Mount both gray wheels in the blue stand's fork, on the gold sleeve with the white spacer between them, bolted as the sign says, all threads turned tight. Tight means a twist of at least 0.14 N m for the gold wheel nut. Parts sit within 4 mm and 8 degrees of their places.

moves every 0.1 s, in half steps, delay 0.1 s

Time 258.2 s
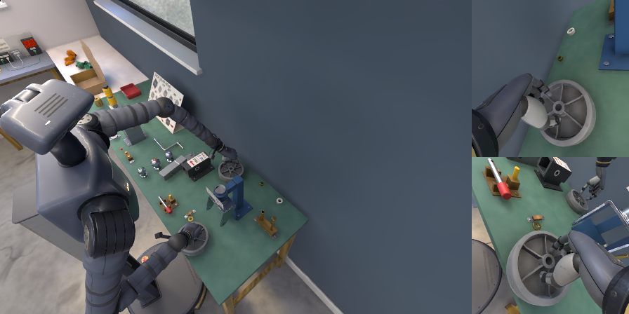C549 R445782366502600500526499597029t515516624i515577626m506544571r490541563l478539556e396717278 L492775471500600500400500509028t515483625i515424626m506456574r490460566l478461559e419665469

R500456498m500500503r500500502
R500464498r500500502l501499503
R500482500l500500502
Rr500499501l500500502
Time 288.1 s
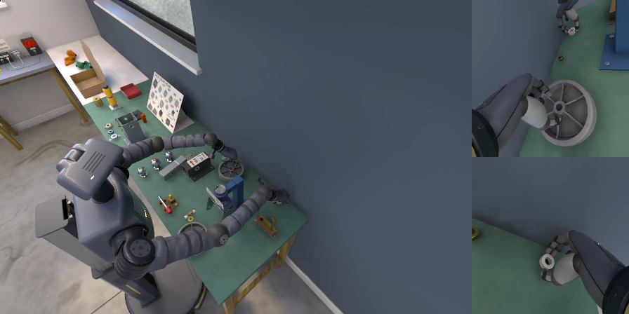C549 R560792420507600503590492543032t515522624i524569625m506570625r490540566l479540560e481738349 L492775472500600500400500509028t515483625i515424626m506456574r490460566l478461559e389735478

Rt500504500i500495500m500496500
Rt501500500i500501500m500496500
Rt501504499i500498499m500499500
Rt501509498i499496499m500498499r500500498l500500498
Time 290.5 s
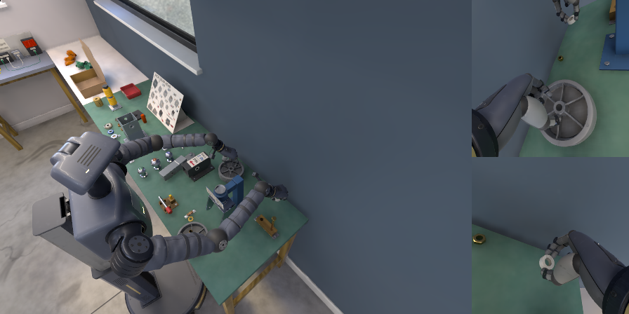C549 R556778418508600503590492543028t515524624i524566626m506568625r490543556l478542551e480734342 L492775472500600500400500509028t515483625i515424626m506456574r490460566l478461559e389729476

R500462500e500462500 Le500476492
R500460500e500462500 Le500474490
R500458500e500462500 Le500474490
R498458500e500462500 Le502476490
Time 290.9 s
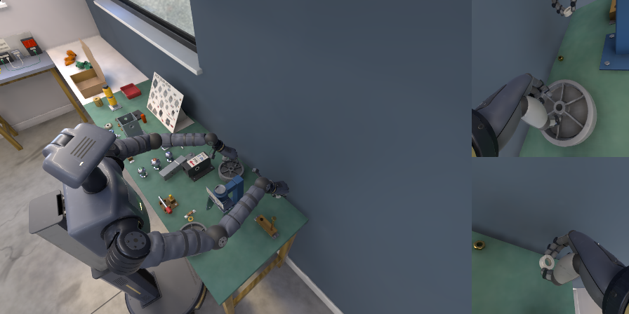C549 R556769418508600503590492543028t515524624i524566626m506568625r490543556l478542551e480725342 L492775472500600500400500509028t515483625i515424626m506456574r490460566l478461559e389723474

R498456500e500462498 Le502474488
R500456498e500460498 Le502472488
R500456500e500458500 Le504472488
R500456500e500458500 Le504472488
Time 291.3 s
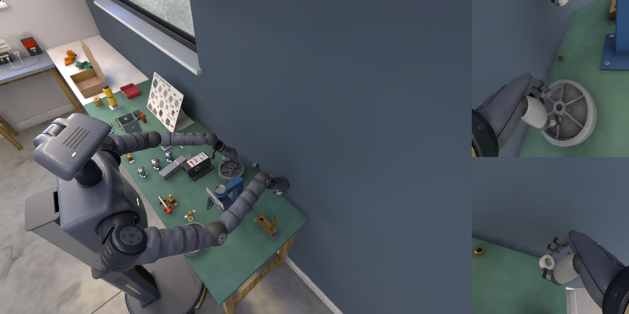C549 R556759418508600503590492543028t515524624i524566626m506568625r490543556l478542551e480716342 L492775472500600500400500509028t515483625i515424626m506456574r490460566l478461559e390717471

R500458500e500458500 Le506472488
R500460500e500460500 Le506472488
R500462500e500460500 Le506472486
R500462500e500460500 Le508472486
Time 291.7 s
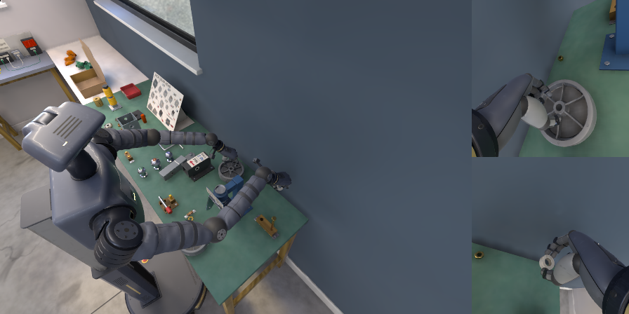C549 R556750418508600503590492543028t515524624i524566626m506568625r490543556l478542551e480707342 L492775472500600500400500509028t515483625i515424626m506456574r490460566l478461559e391710468

R500464500e500460500 Le508470486
R500468500e498462500 Le510470486
R500472500e498464500 Le510472486
R500474500e498470500 Le508478488
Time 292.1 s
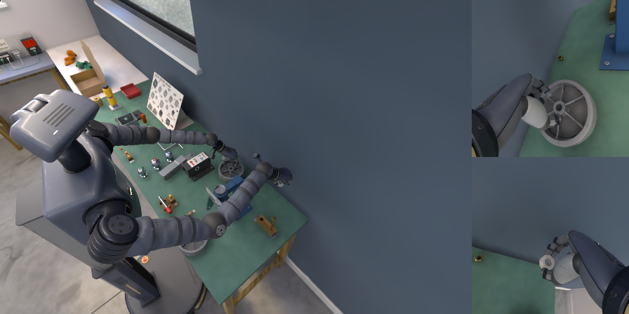C549 R556742418508600504590492543028t515524624i524566626m506568625r490543556l478542551e480699342 L492775472500600500400500509028t515483625i515424626m506456574r490460566l478461559e393704465

R500478498e500478500 Le506484490
R500482498e500482498 L500498500e504486492
R500484500e500486500 Le504488494
R500488500e500490500
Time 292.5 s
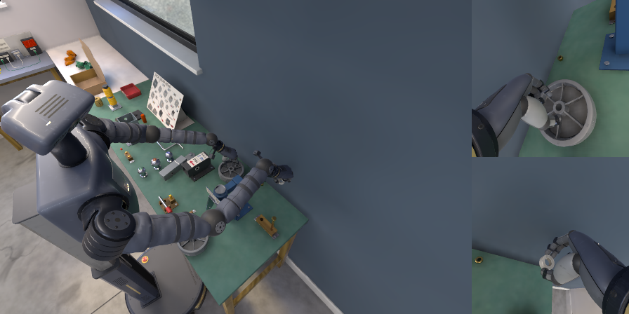C549 R556737418508600503590492543028t515524624i524566626m506568625r490543556l478542551e480694342 L492775472500600500400500509028t515483625i515424626m506456574r490460566l478461559e395701463

Re500494500
R500496500
hold
hold
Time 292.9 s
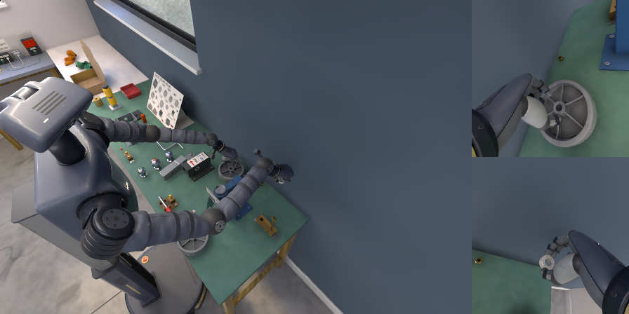C549 R556737418508600503590492543028t515524624i524566626m506568625r490543556l478542551e480694342 L492775472500600500400500509028t515483625i515424626m506456574r490460566l478461559e395700463

R478498478502494498500
R453496457502490498500
R437496437504488498500
R429494429506484496500
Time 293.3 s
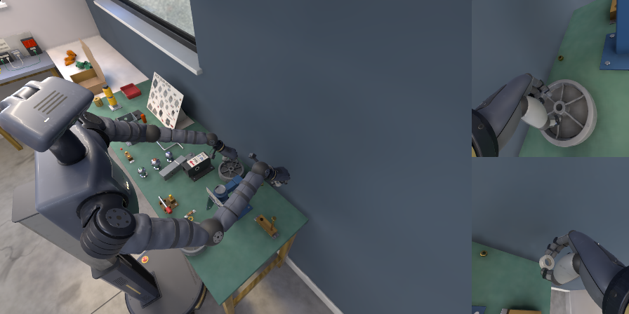C549 R548736410509599506587489549028t515524624i524566626m506568625r490543556l478542551e476703330 L492775472500600500400500509028t515483625i515424626m506456574r490460566l478461559e395700463

R423496425504484496500
R421496425504484498500
R423496427504482498500
R423496427504482498500e464514393
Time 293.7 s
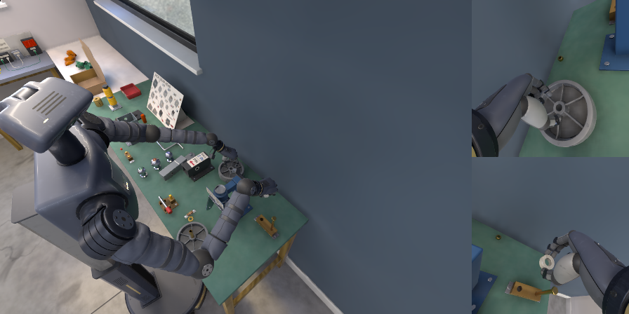C549 R531735394511599511580485559028t515524624i524566626m506568625r490543556l478542551e468712307 L492775472500600500400500509028t515483625i515424626m506456574r490460566l478461559e395700463

R423496427504484498500e462504391
R421496425504484498500
R419498429506482498500
R417502435506482498500
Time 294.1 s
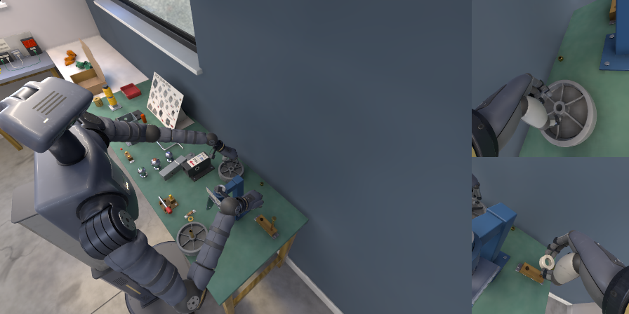C549 R514734378512598516571480567028t515524624i524566626m506568625r490543556l478542551e458712283 L492775472500600500400500509028t515483625i515424626m506456574r490460566l478461559e395700463

R413508441504480496500t500511498i500494498m500495498
R409512448506480496500
R405518458506478496500
R403522468506478496500
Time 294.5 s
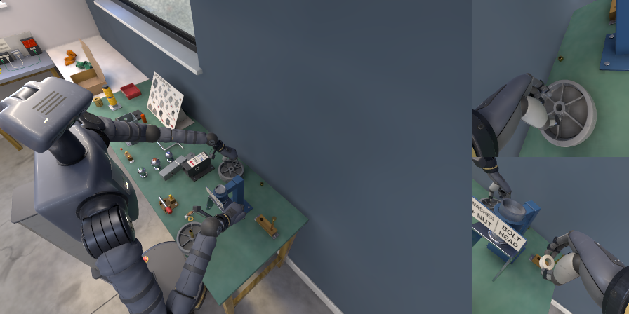C549 R494737367513597522559475577028t514524624i524566625m507567625r490543556l478542551e446705262 L492775472500600500400500509028t515483625i515424626m506456574r490460566l478461559e395700463

R404528478506478496500
R404532486506478496500
R404536492506478496500
R402538496506478496500
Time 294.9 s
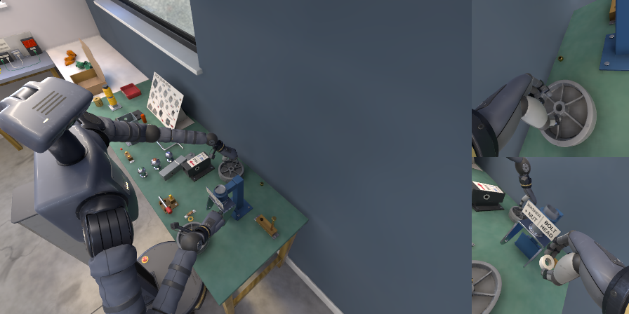C549 R472744363512595529544469584028t514524624i524565625m507567625r490543556l478542551e434699252 L492775472500600500400500509028t515483625i515424626m506456574r490460566l478461559e395700463

R402540500508478496500
R406540502508478496500
R414544501506478496500
R426548501504482498500t502512497i499495499
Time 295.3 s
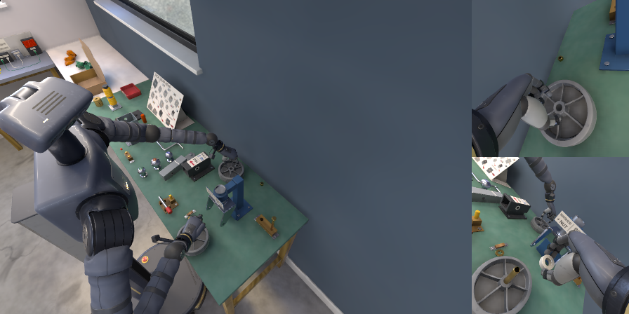C549 R451753364510593536528463588028t514524624i524565625m507567625r490543556l478542551e424697249 L492775472500600500400500509028t515483625i515424626m506456574r490460566l478461559e395700463

R454552501502490500500
R480548500502494500500
R494530500
hold
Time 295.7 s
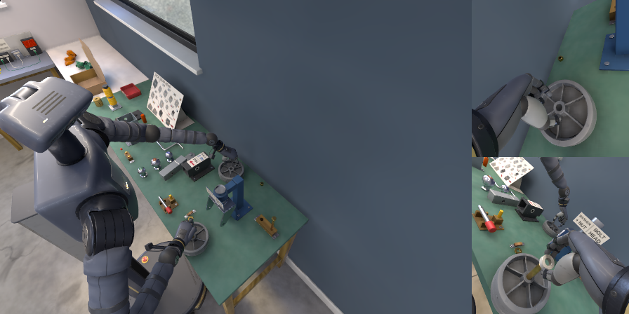C549 R444762364509592538523461589028t515524624i524566625m507567625r490543556l478542551e422699251 L492775472500600500400500509028t515483625i515424626m506456574r490460566l478461559e395700463

hold
hold
R502504500
R504510500498502502500
R502510500
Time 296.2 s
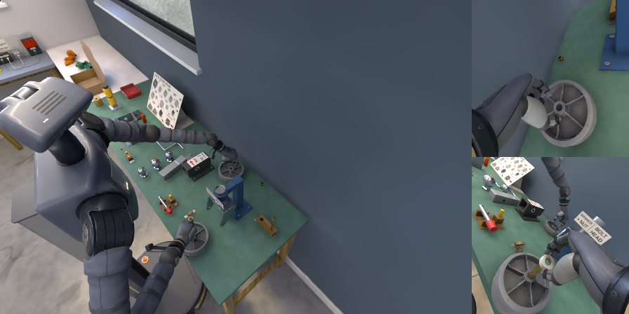C549 R445763364508592537524462589028t515524624i524566625m507567625r490543556l478542551e422700251 L492775472500600500400500509028t515483625i515424626m506456574r490460566l478461559e395700463

R500506502
R502502504
R502502506
R502500508
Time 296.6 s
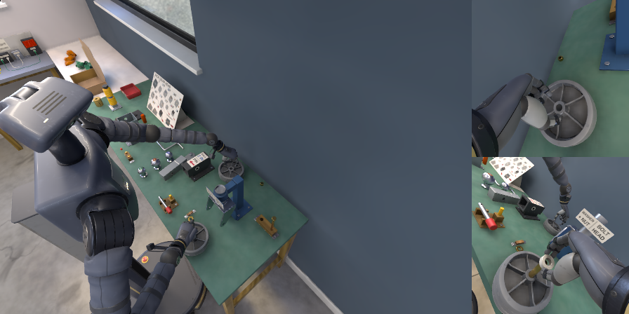C549 R445764364508593537524463589028t515524624i524566625m507567625r490543556l478542551e422701252 L492775472500600500400500509028t515483625i515424626m506456574r490460566l478461559e395700463

R502500508498500500500
R502500508488500502500
R502500510478500506500
R502500510474500508500
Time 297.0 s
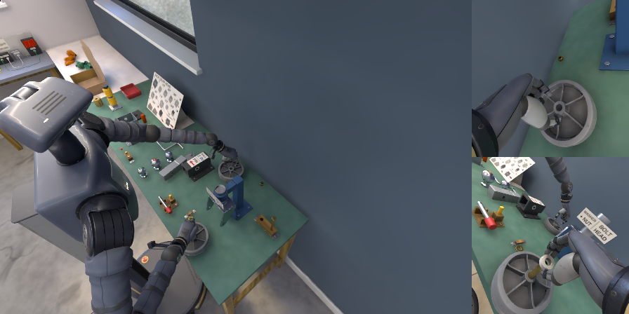C549 R446765366507595531525469592028t515524624i524566625m507567625r490543556l478542551e425703255 L492775472500600500400500509028t515483625i515424626m506456574r490460566l478461559e395700463

R502500510472500508500
R502500508474500506500
R502502506478500504500
R500504502486500504500
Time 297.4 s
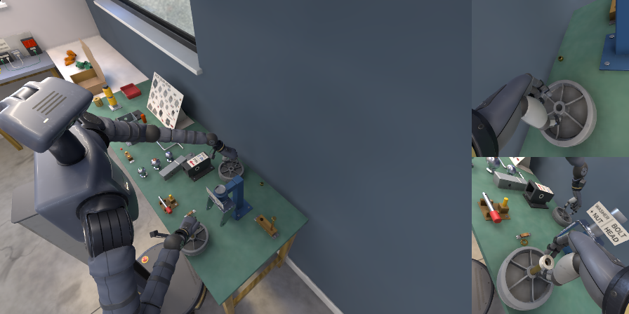C549 R446765367501599511526489596028t515524624i524566625m507567625r490543556l478542551e429708261 L492775472500600500400500509028t515483625i515424626m506456574r490460566l478461559e395700463

R498506496
R500506496t502511498m499495498
hold
hold
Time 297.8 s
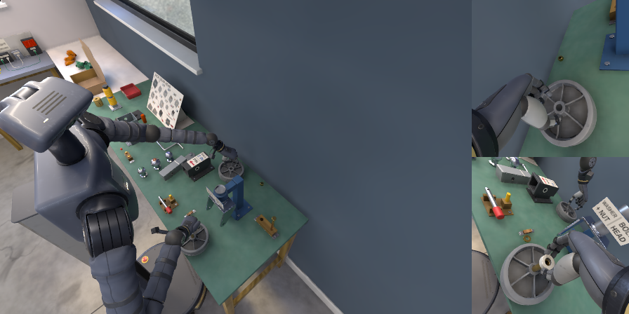C549 R446766367500600507526493596028t515524624i524566625m506567625r490543556l478542551e430708261 L492775472500600500400500509028t515483625i515424626m506456574r490460566l478461559e395700463

hold
R500514500
R498526500500500498500
R498530500
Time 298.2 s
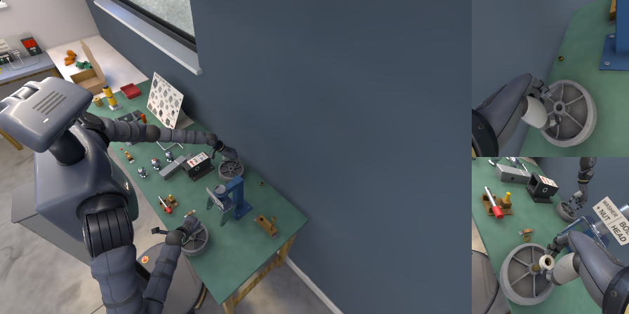C549 R446769366500600507526493596028t516524624i524566625m506567624r490543556l478542551e429709262 L492775472500600500400500509028t515483625i515424626m506456574r490460566l478461559e395700463

R500530500
R500530500
R500530500
R500530500
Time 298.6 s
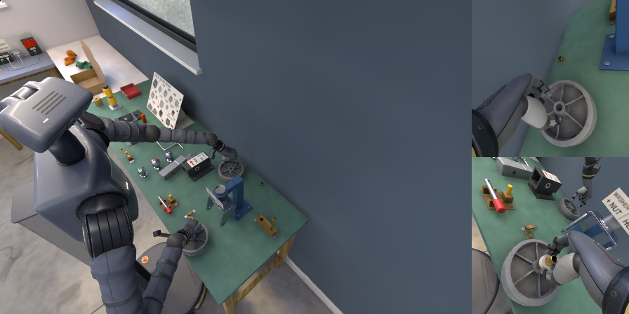C549 R446775367501600507526493596028t516524624i524566625m506567624r490543556l478542551e428710263 L492775472500600500400500509028t515483625i515424626m506456574r490460566l478461559e395700463

R500526500500500498500
R500516500
Rt500511498
hold
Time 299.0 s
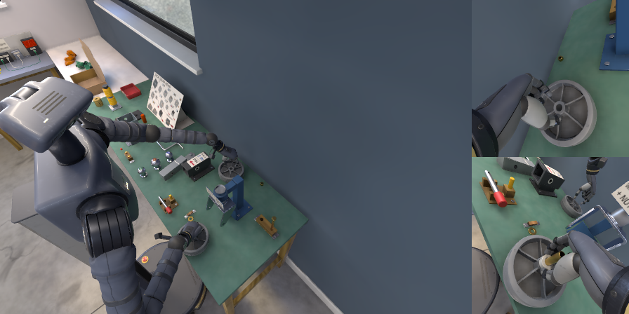C549 R446780367501600507526493596028t516524624i524566625m506567624r490543556l478542551e427711264 L492775472500600500400500509028t515483625i515424626m506456574r490460566l478461559e395700463

hold
Rt500506499i499497499m500498499
Rt501500500i500501500m500499500
Rt500499500i500502500m500502500
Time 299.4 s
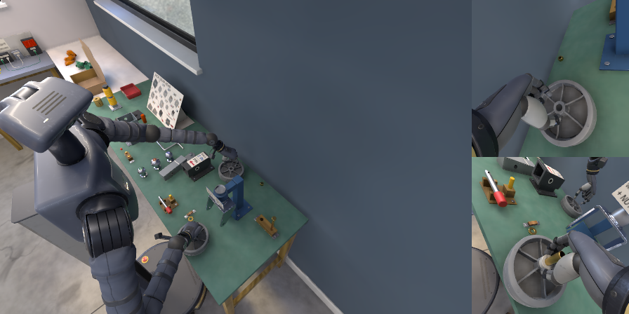C549 R446780367501600507526493596028t515523624i524566625m506567624r490543556l478542551e427711264 L492775472500600500400500509028t515483625i515424626m506456574r490460566l478461559e395700463

Rt500497500i500503500m500503500
Rt500497500i500504500m500504500
Rt500493500i500510500m500508500r500499502l500499501
Rt500495500i500508500r500496504l501498505
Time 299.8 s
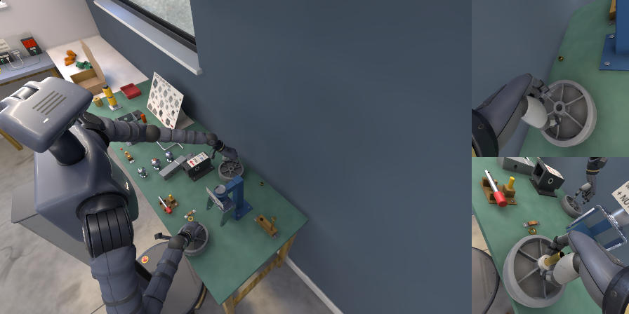C549 R446780367501600507526493596038t515519625i524572625m506572625r490543556l478541551e427711264 L492775472500600500400500509028t515483625i515424626m506456574r490460566l478461559e395700463

Rr500499505l500499504
Rm500502501r500499503l501498504
Rr500501504l501499504
R500488500r500500504l501499504
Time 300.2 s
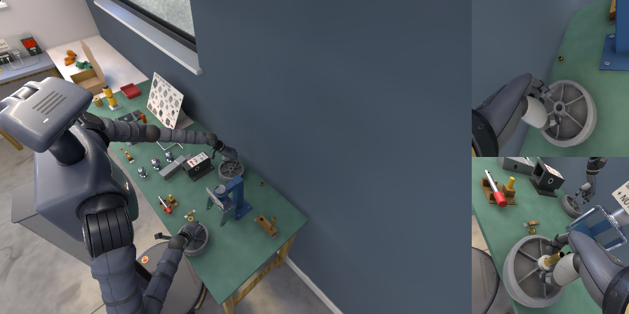C549 R446780367501600507526493596046t515516624i524577625m506577625r490541561l478539556e427711264 L492775472500600500400500509028t515483625i515424626m506456574r490460566l478461559e395700463

R500468500
R498452500r500500502
R498444500l500500501
R500444500r500499501
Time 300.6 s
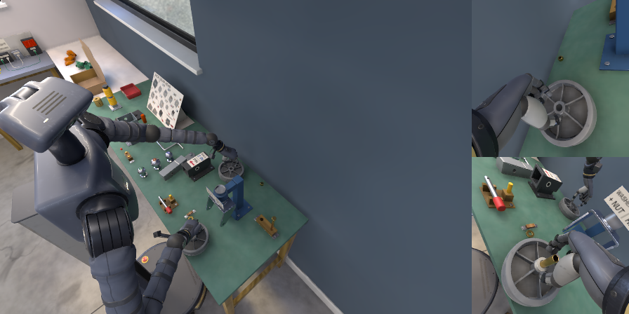C549 R446772367501600507526493596047t515516624i524577625m506578626r490541565l479539559e428709262 L492775472500600500400500509028t515483625i515424626m506456574r490460566l478461559e395700463

R500448500r500499501
R500462500
R500484500
R500496500
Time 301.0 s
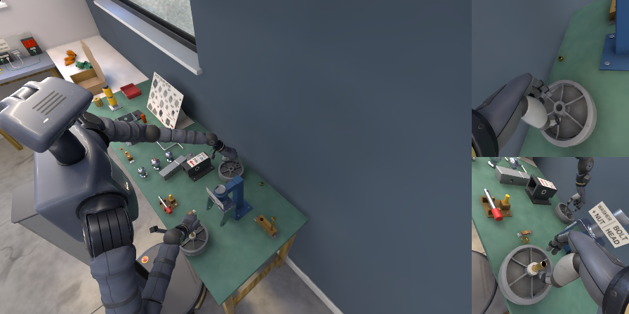C549 R446762367501600507526493596047t515516624i524577625m506578626r490540566l479539560e429708261 L492775472500600500400500509028t515483625i515424626m506456574r490460566l478461559e395700463

hold
hold
L500514502500502500500
L500530504
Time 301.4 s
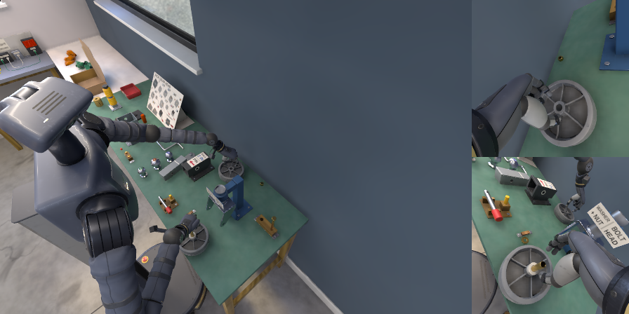C549 R446762367501600507526493596047t515516624i524577625m506578626r490540566l479539560e429708261 L492776472500600500400500510028t515483625i515424626m506456574r490460566l478461559e396700462

L500534502500502500500
L500530502500502500500
L500526502
L500522500
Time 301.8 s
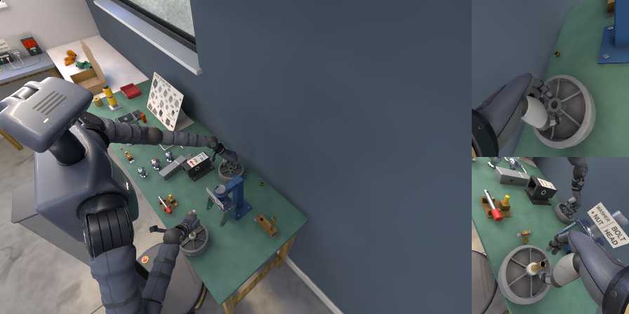C549 R446762367501600507526493596047t515516624i524577625m506578626r490540566l479539560e429708261 L492783473500600500401500511028t515483625i515424626m506456574r490460566l478461559e400701458

L500514500
hold
L500500500
hold
Lt500495500i500505500
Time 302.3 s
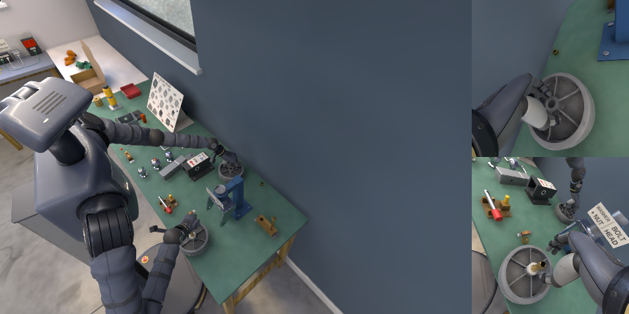C549 R446762367501600507526493596047t515516624i524577625m506578626r490540566l479539560e429708261 L492785472500600500401500511028t515483625i515424626m506456574r490460566l478461559e401702457

Li500506500
Lt500495500i500506500
Lt500495500i500506500
Lt500495500i500506500
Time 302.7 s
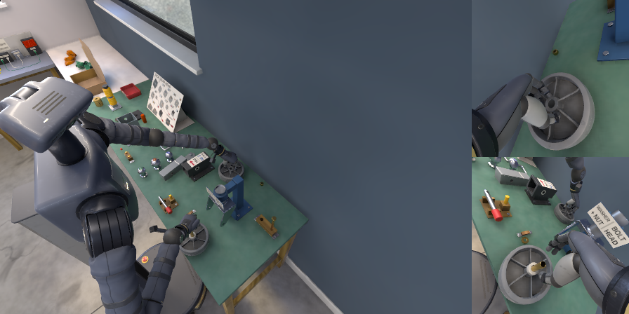C549 R446762367501600507526493596047t515516624i524577625m506578626r490540566l479539560e429708261 L492785472500600500401500511019t515477625i516430626m506456574r490460566l478461559e401702457

Lt500495500i500501500
Lt501485496i502517495m500500499r500500498l500500499
Lt503469489i505533487m500500497r500500497l501500497
Lt505458480i508544477
Li508542478m500500497r500500497l501499497
L500496500t506457479i509543477m500500497r500500497
L500484500i509544477m500500497r500500497l500500498
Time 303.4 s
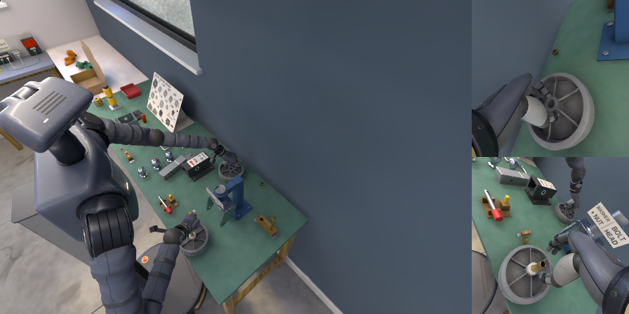C549 R446762367501600507526493596047t515516624i524577625m506578626r490540566l479539560e429708261 L492785472500600500401500511015t515474624i515432626m506456570r490460563l479460556e400702457

L500470500t505459480m500500497r500500497l500500498
L502460502
R498500498 L502456498i509546476m500500497r500499497l500499498
L502468498
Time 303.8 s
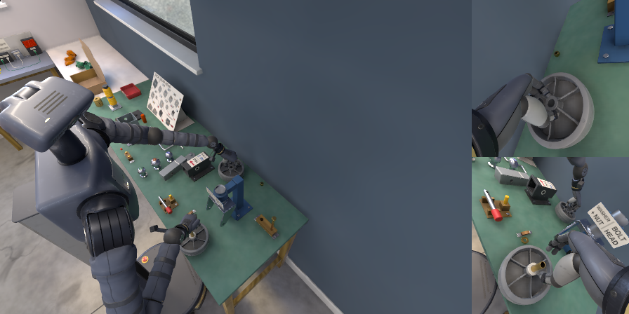C549 R446762367501600507526493596047t515516624i524577625m506578626r490540566l479539560e429708261 L492780473500600500401500511014t515473624i514431626m506456567r490460559l479460554e397701461

Lt504460481m500500497l500499498
L500494500m500499498r499499498
hold
hold
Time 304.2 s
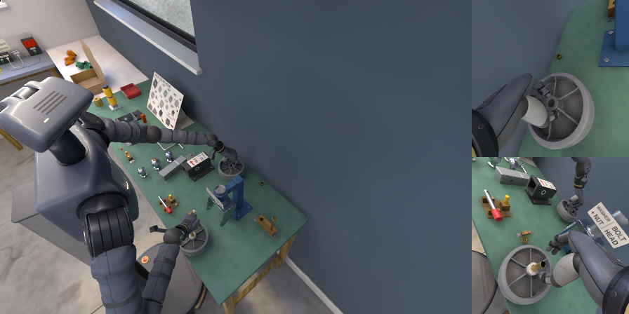C549 R446762367501600507526493596047t515516624i524577625m506578626r490540566l479539560e429708261 L492778472500600500401500511015t515473624i515431626m506456564r490459557l478459551e396701462

Rt500497501i499504501m500496498 Lm500499499r500498499l500499499
Rt500489501i497514501m499480487
Rt500479500i495522500m499472471
Rt500477498i493522498m500473458
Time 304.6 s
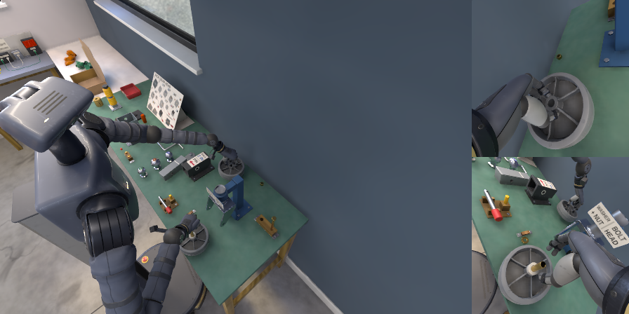C549 R446762367501600507526493596055t515505626i521592627m505557611r490540566l479539560e429708261 L492778473500600500401500511015t515473624i515431626m506454563r490457556l478458550e396701462

Rt500483497i494514497m501487465
Rm501495484
Rm501498493
Rm500500496
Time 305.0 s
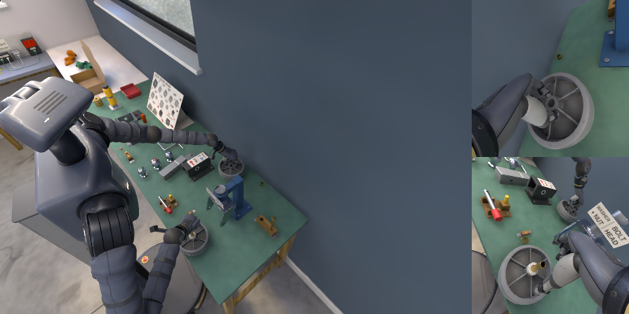C549 R446762367501600507526493596071t515489623i516605624m506544579r490540566l479539560e429708261 L492778473500600500401500511015t515473624i515431626m506454563r490457556l478458550e396701462

Rm500500496
hold
R508498490500508500500t500513502i500493502 L490492490
R525496470498528502500t500518502i500489502 L467488471500500498500
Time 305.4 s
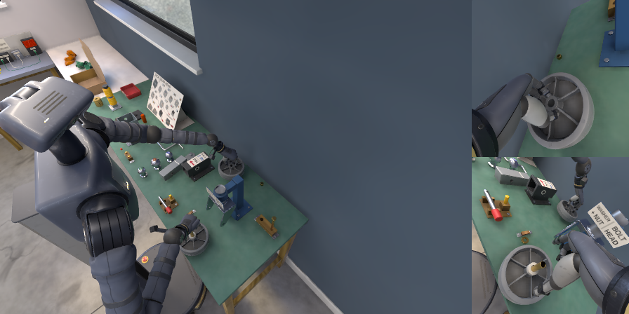C549 R446762366501600507527493596071t515488623i515605624m506543574r490540566l479539560e428708260 L492778472500600500401500511015t515473624i515431626m506454563r490457556l478458550e395701462

R539494451498546502500t500516501i500488501 L445484451500502496500
R545492443498554502500t500511500i500489500 L429480437500502496500
R549490441498556502500t500512500i500490500 L423476431498500494500
R553492439498558502500t500507500i500489500 L423476429498500494500
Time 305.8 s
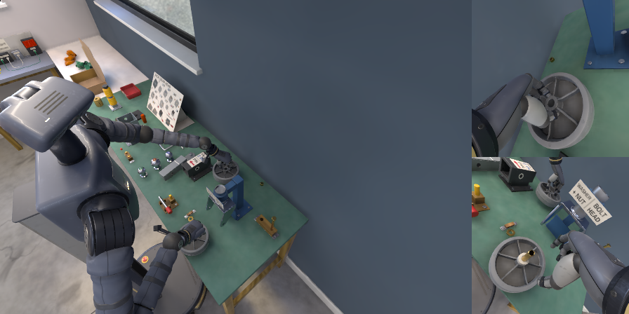C549 R455761356501600505558495581044t515508625i515590626m506543574r490540566l479539560e415705257 L480775461502600500401502512015t515473624i515431626m506454563r490457556l478458550e376704466

R555494441496558502500t500506500i500489500 L425478429498502496500
R555494441496558502500i500496500 L425478427498502496500
R553492441498558500500i500496500 L425478427500502496500
R551492441498558500500t500498500i500499500e457518537 L423478427500502496500
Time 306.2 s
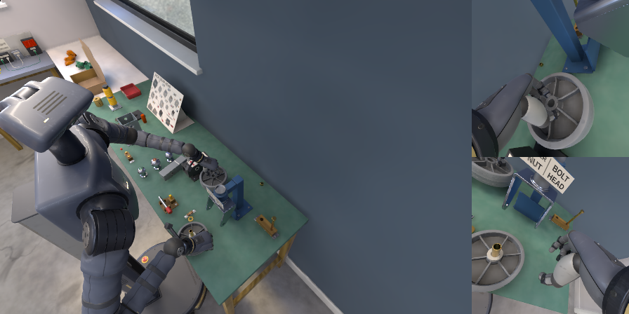C549 R467760343501600503587498549031t515515625i515579626m506543574r490540566l479539560e402706262 L463771446506600499401506512015t515473624i515431626m506454563r490457556l478458550e358706464

R551492441496558502500t500503499i500494499m500500499l500500499e471524543 L423478427498502494500
R555492441496558502500t500502500i500499500m500501500l500501500e479528550 L423480427
R553492443498556502500t500503500i500496500e487530552 L425480427500502496500
R549492447498554502500t500501500i500501500m500500501e499530552 L427478427500502494500
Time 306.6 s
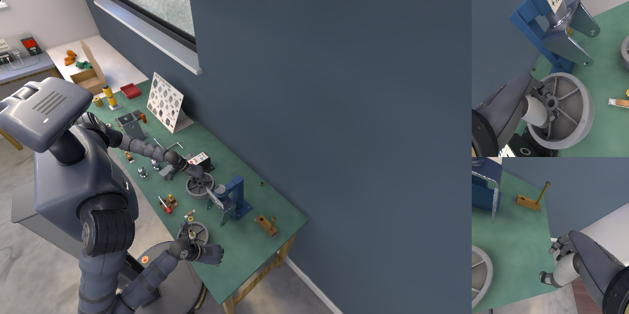C549 R479758330500600501600500507028t515517624i515576625m506544574r490540566l478539559e397712271 L446768430509600499401509513015t515473624i515431626m506454563r490457556l478458550e341707459

R537494459498542502500e505524542 L433476421498502494500
R518498480498520500500e504514522 L441474415498502494500
Rt500499500e500506506 L454472409500502494500
L472468404500502492500
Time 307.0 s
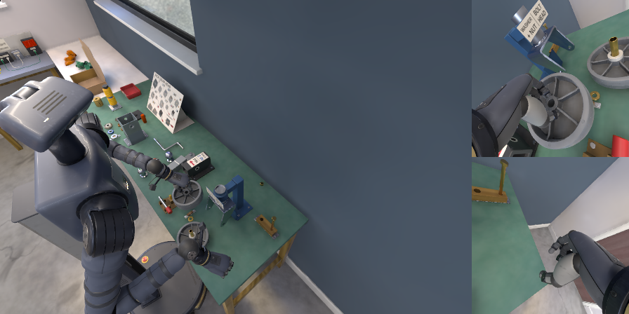C549 R485757323499600501598501483027t515518624i516576625m506544575r490540566l478540560e398715277 L432763413514599498402514514015t515473624i515431626m506454563r490457556l478458550e328708448

L492466402498502492500
L510466402498502492500
L522464404500502492500
L530464405500502492500
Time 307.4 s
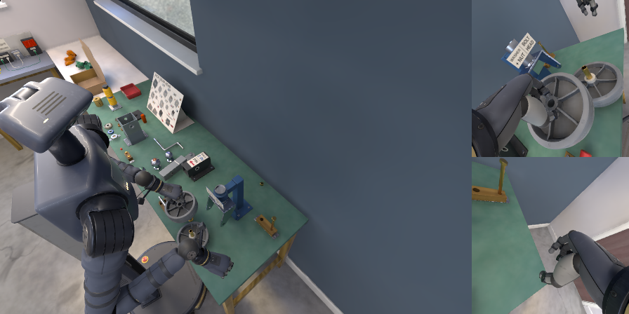C549 R485757323500600500599501483028t515517624i515576625m506544575r490540566l478540560e398715277 L431757391520598498403520515015t515473624i515431626m506454563r490457556l478458550e327715430

L536466407498502490500
L536472411498502490500e533524425
L529490427498502492500e527516444
L515520458
